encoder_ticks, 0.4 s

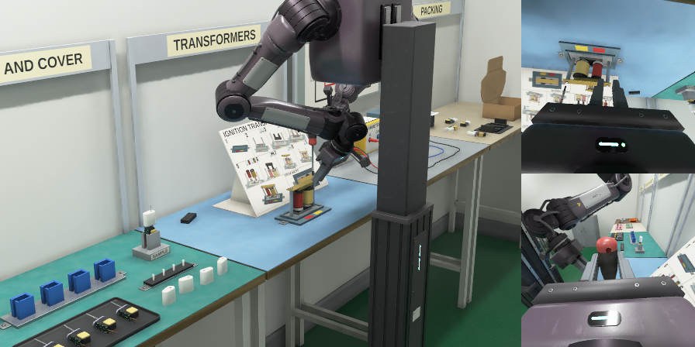R joints 17 70 -66 105 -31 56 14, 268 -116 280, -15 99 -5, 99 15 0, 33. L joints 44 11 -133 115 3 -101 -51, 168 -2 156, 56 1 -83, -2 100 0, 15. Torso joints 946. Base. Camera -913 1665 774, 59 -75 -29, -79 -61 -1
2244,2841,1297,3242,1693,2683,2202,33,2552,2172,540,3357,2082,903,1473,15,946,0,0,2048

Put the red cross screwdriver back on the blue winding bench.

2248,2826,1287,3220,1685,2687,2186,0,2552,2172,541,3357,2082,903,1473,15,946,0,0,2048
